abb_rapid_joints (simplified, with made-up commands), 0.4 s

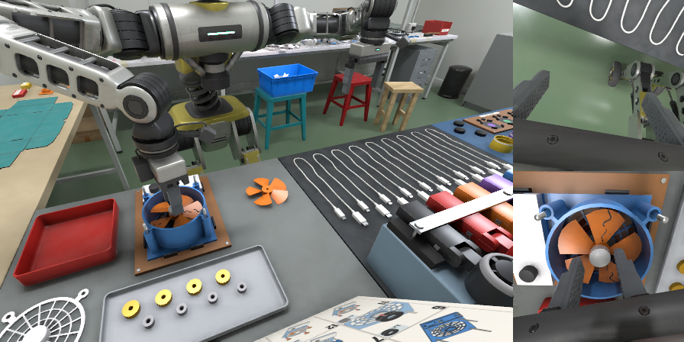R joints 112 53 -124 114 -84 71 140, 398 -236 879, 0 -1 -100, 99 12 0, 36. L joints 124 100 -107 132 -83 106 -146, 266 382 972, 0 0 -100, 0 -100 0, 110. Torso joints 368. Base. Camera 789 -259 1223, -70 38 -60, 47 88 0
T_ROB_R: MoveAbsJ [111.9,53.2,-123.7,114.5,-84.5,71.0,139.6], v10, fine, tool0;
T_ROB_R: g_MoveTo 36.4;
T_ROB_L: MoveAbsJ [123.9,100.1,-106.7,132.1,-82.8,106.1,-146.1], v10, fine, tool0;
T_ROB_L: g_MoveTo 110.0;
Set_torso [367.5];
Set_base [0.0,0.0,0.0];

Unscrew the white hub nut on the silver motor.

T_ROB_R: MoveAbsJ [111.1,52.7,-124.8,114.1,-85.2,69.5,147.7], v30, fine, tool0;
T_ROB_L: MoveAbsJ [124.0,100.0,-106.6,132.0,-82.7,106.2,-146.0], v10, fine, tool0;
Set_base [-0.2,0.0,0.0];
